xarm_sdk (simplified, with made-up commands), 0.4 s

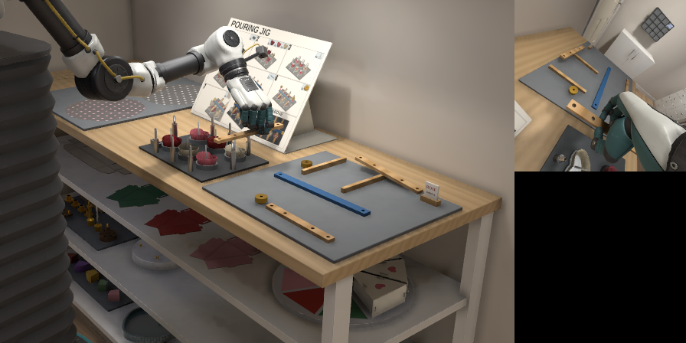R 469 -427 887, 1 -1 -100, -20 -98 1, 6, tips 18 32 106, 18 61 108, 6 45 63, -10 42 56, -22 42 51. Base. Camera -762 -1435 1447, 72 58 -38, 64 -77 1
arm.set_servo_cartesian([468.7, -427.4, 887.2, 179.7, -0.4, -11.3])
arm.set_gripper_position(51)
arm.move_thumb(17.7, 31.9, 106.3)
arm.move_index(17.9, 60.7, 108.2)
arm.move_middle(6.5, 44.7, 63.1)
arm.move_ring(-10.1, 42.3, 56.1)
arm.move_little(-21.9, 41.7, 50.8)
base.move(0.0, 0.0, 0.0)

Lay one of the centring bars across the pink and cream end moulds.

arm.set_servo_cartesian([446.0, -360.4, 885.3, 180.0, 0.2, -11.8])
arm.set_gripper_position(0)
arm.move_thumb(17.8, 38.5, 102.9)
arm.move_index(19.2, 51.6, 103.7)
arm.move_middle(6.5, 44.7, 63.0)
arm.move_ring(-10.6, 41.8, 56.7)
arm.move_little(-21.5, 41.7, 50.7)
base.move(0.1, 0.1, 0.0)
